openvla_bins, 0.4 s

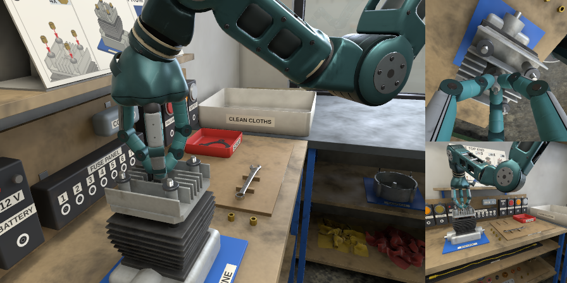R -74 32 423, 4 93 37, 94 9 -33, 5, tips 0 -11 152, 9 5 152, -9 5 152. Base. Camera 1231, -4 -93 -37

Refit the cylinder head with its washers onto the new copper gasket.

128 130 128 128 128 128 43 128 123 132 134 132 134 122 132 134 128 128 128
